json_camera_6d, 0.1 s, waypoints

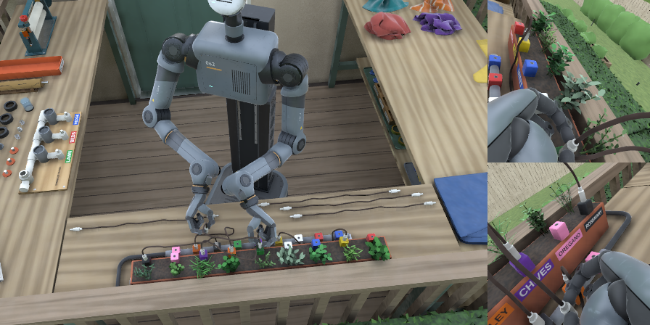R -132 244 1505, 54 84 7, -83 54 -14, 0, tips 16 36 107, 25 57 110, 6 45 63, -14 43 57. L 54 278 1395, -20 98 -10, -97 -21 -12, 0, tips 16 -35 107, 25 -57 110, 6 -45 63, -14 -44 56. Base. Camera 1412, -3 -61 -80
{"right": {"position": [-0.132, 0.244, 1.505], "rotation": [0.156, -0.012, -0.988, -0.828, 0.544, -0.137], "gripper": 0.000, "thumb": [0.016, 0.036, 0.107], "index": [0.025, 0.057, 0.110], "middle": [0.006, 0.045, 0.063], "ring": [-0.014, 0.043, 0.057]}, "left": {"position": [0.054, 0.278, 1.395], "rotation": [0.137, -0.069, -0.988, -0.971, -0.207, -0.120], "gripper": 0.000, "thumb": [0.016, -0.035, 0.107], "index": [0.025, -0.057, 0.110], "middle": [0.006, -0.045, 0.063], "ring": [-0.014, -0.044, 0.056]}, "base": [0.000, 0.000, 0.000]}

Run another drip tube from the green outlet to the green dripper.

{"right": {"position": [-0.131, 0.244, 1.505], "rotation": [0.156, -0.012, -0.988, -0.828, 0.544, -0.137], "gripper": 0.000, "thumb": [0.018, 0.044, 0.104], "index": [0.024, 0.048, 0.105], "middle": [0.006, 0.045, 0.063], "ring": [-0.013, 0.043, 0.056]}, "left": {"position": [0.054, 0.280, 1.400], "rotation": [0.131, -0.075, -0.989, -0.974, -0.198, -0.114], "gripper": 0.000, "thumb": [0.019, -0.042, 0.105], "index": [0.024, -0.048, 0.104], "middle": [0.006, -0.045, 0.063], "ring": [-0.014, -0.044, 0.055]}, "base": [0.000, 0.000, 0.000]}
